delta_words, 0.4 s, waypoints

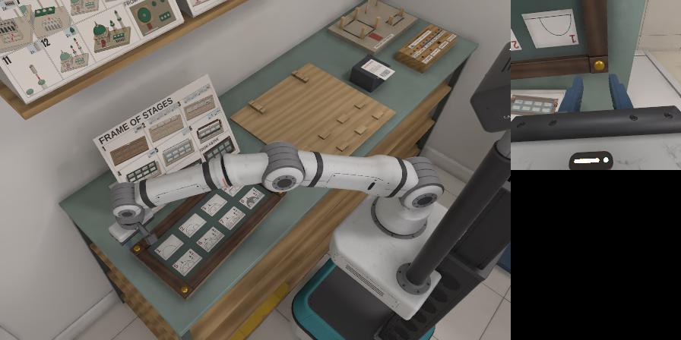R -317 1043 583, -13 99 10, -63 0 -77, 36. Base. Camera 1129, 2 78 62, 100 -2 0

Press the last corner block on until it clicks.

R right 75 up 68 away 3 open 7 B500500500
